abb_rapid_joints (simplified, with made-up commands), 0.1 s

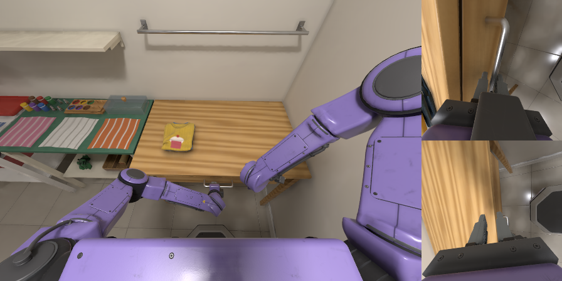R joints 129 12 27 138 -104 -58 50, 371 -180 934, 37 -21 -90, -93 -5 -37, 23. L joints 50 10 63 88 -149 -88 50, 393 -18 727, 64 -1 -77, -77 2 -64, 20. Torso joints 843. Base. Head 0 54. Camera 123 0 1549, 58 0 -81, 0 -100 0
T_ROB_R: MoveAbsJ [129.3,12.2,27.0,137.9,-104.2,-57.6,49.6], v10, fine, tool0;
T_ROB_R: g_MoveTo 23.5;
T_ROB_L: MoveAbsJ [50.5,9.6,63.0,87.7,-148.7,-88.0,50.1], v10, fine, tool0;
T_ROB_L: g_MoveTo 19.9;
Set_torso [843.2];
Set_base [0.0,0.0,0.0];
Set_head [0.0,54.5];

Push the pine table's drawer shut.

T_ROB_L: MoveAbsJ [50.4,9.7,62.9,88.0,-148.8,-88.2,50.4], v20, fine, tool0;
T_ROB_L: g_MoveTo 28.8;
Set_base [-0.1,0.0,0.0];
Set_head [0.2,54.4];
